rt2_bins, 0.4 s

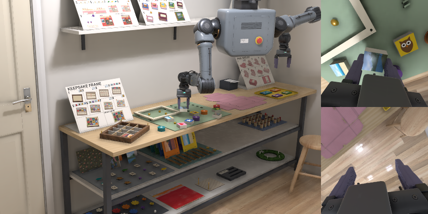R 388 -533 304, 0 0 -100, 0 -100 0, 94. L 274 278 79, 1 0 -100, -25 -97 -1, 49. Base. Camera -2386 1228 908, 92 -27 -28, -28 -96 1

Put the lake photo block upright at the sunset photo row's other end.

0 128 128 128 128 128 128 0 125 181 135 127 129 210 149 128 128 128
